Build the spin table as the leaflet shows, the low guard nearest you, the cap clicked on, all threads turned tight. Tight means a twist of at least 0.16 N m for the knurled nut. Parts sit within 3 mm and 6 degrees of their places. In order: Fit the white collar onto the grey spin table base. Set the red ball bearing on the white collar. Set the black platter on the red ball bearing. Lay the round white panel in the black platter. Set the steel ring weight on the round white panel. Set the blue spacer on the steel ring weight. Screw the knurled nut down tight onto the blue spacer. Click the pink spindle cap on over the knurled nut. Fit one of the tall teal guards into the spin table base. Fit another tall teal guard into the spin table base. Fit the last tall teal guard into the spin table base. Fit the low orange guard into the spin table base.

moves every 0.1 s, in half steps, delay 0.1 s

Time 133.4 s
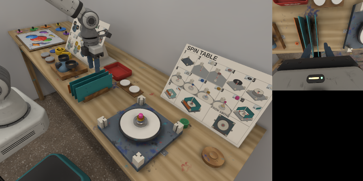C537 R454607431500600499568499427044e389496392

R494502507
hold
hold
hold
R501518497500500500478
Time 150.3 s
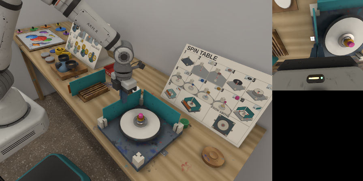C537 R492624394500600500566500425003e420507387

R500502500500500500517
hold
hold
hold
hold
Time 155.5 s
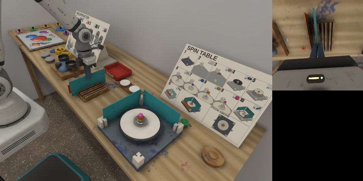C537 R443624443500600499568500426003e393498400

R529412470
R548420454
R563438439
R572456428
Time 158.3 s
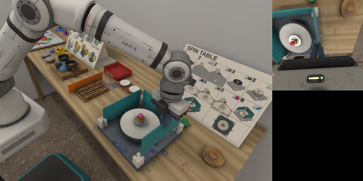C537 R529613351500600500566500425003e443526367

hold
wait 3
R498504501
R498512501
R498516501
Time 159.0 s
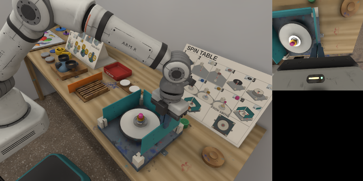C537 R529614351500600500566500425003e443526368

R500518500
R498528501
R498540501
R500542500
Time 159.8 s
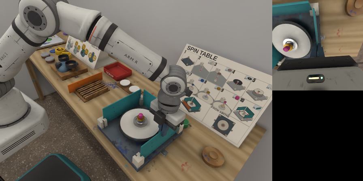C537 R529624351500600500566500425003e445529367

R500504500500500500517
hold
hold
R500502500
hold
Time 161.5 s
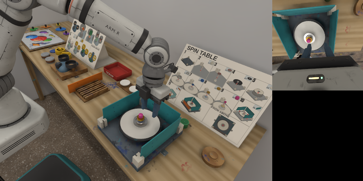C537 R513609368500600500566500425044e429513376

R422502583
R422504583
R422506583
R422508583501498502500
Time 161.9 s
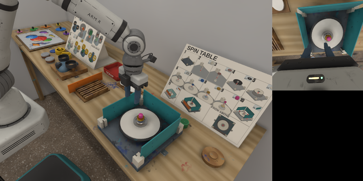C537 R499610383500600499566499425044e420507382

R422510583
R422510583
R421510581
R421508581
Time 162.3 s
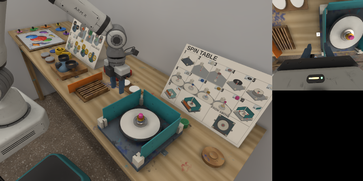C537 R481613403500600499567500426044e407501389

R422508583
R422506583500498500500
R422504583
R422502583
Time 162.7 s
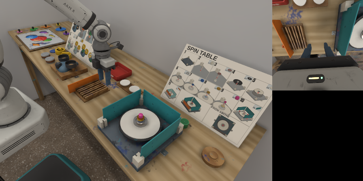C537 R465614420500600499568499426044e397498393

R422502583
R424500582
R423500580
R425502580
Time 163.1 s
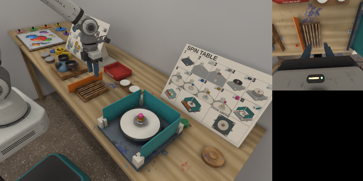C537 R449614437500600499568499426044e391497396

R429504574
R446506558
R466506538
R484506520
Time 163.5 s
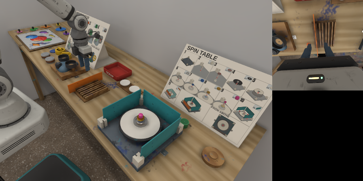C537 R438615449500600499568499426044e388497399

hold
hold
hold
hold
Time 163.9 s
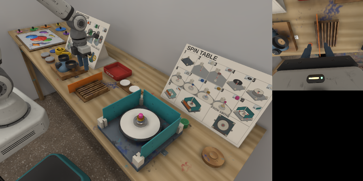C537 R437616450500600500568500426044e388497399

R501516497500500500478
R500536496
R502558495
R503566497
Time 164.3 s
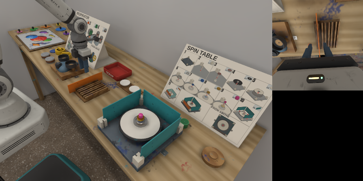C537 R437623449500600499568500426030e391499403

R501562497
R499552498
R499540498
R500530500
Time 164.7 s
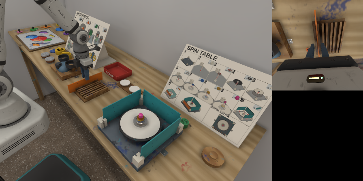C537 R437633449500600499568500426022e397501408

R500516500
hold
hold
R500500500500500500478
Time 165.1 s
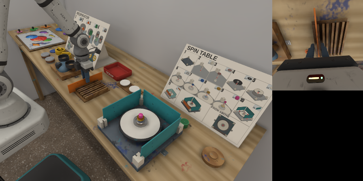C537 R438636449500600500568500426022e399503410

R500500500
hold
hold
hold
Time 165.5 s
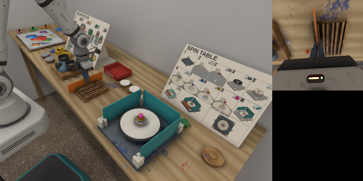C537 R438636449500600499568500426003e399503410

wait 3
R500472500
R501442497
R506414482502494499500
R513406464500484500500
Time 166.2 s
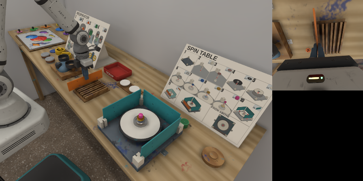C537 R438628448500600500568500427003e393499404

R523420442500474500500
R528442427500466500500
R530466418498462501500
R531478413498460501500
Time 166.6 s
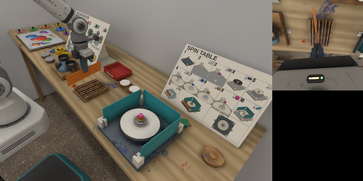C537 R442614436500600501581500441003e385496392

R530490411498460501500
R530496411500460500500
R529502410500458500500
R529504410499458498500
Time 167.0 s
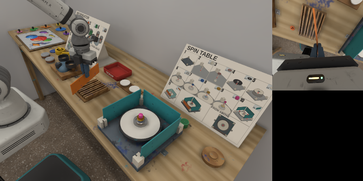C537 R448611418499600501594501466003e383495387

R529506410497460499500
R528508412497460499500
R530512411498460501500
R530514411500460500500
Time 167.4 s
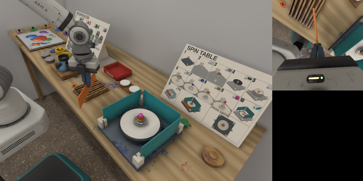C537 R453612402500600500600500491003e383495385

R530516411500460500500
R532516412497460499500
R538516415497460499500
R543516417499460498500
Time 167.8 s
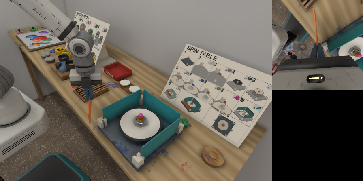C537 R460615382499600500597500523003e391496381

R549516421500458500500
R554516423500458500500
R565514429498460501500
R574512434499462498500
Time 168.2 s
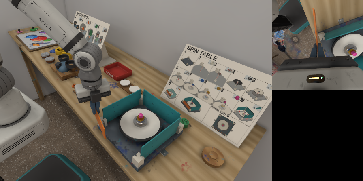C537 R468618368499600501588500547003e400499378

R581512444499470498500
R579512456499480498500
R561514470499490498500
R539512484500496500500
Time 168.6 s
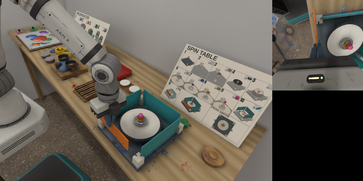C537 R485621355500600500576500565003e416505371

R519508494
hold
R500500500499500498500
hold
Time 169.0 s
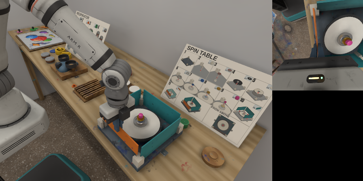C537 R489622353499600500575500566003e418507370

hold
hold
hold
R500506500
R499512498
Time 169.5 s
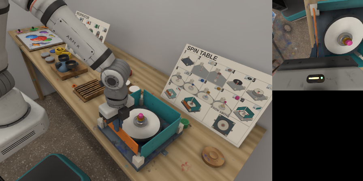C537 R489622353500600500575500566003e418507370

R497516499
R497518499
R500528500
R500540500
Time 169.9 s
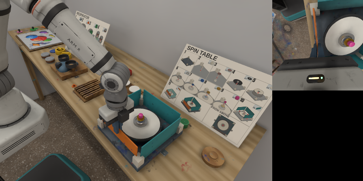C537 R489625353500600500575500566003e419507370

R500540500
R500532500
R500518500
hold
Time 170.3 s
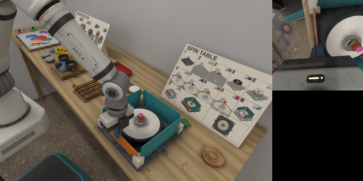C537 R489633353500600500575500566003e424510369

hold
R500504500501500502517
hold
hold
hold
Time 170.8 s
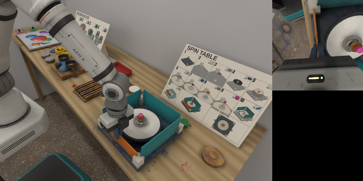C537 R489633353500600500575500566014e424510369

hold
hold
hold
hold
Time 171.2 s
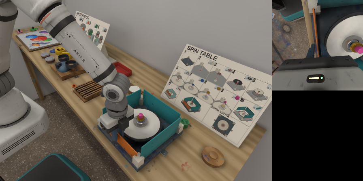C537 R489633353500600500575500566020e424511369

hold
R500474500
R500446500500500500540
R500414500
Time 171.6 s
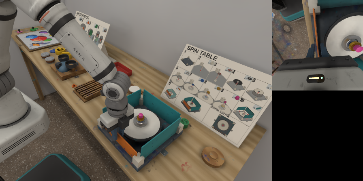C537 R489628353500600500575500566020e421509370

R500400500
R502396499
R500402500
R500424500
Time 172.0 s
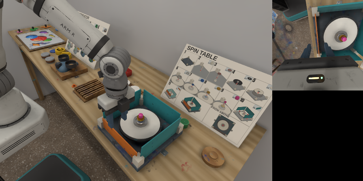C537 R489608353500600500575500566055e411503372

R500448500
R501476502
hold
R500500500
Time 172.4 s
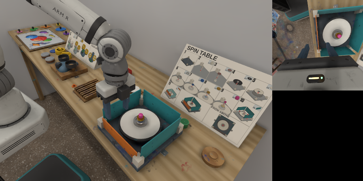C537 R489601353500600500575500566060e408502373

hold
hold
hold
hold
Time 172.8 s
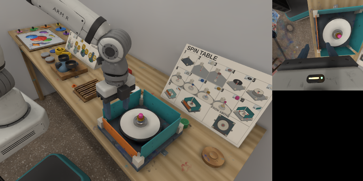C537 R489601353500600500575500566060e408502373

hold
hold
hold
hold
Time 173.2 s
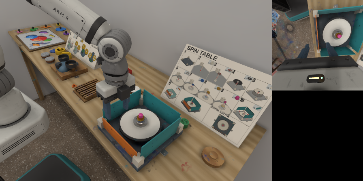C537 R489601353500600500575500566060e408502373

done
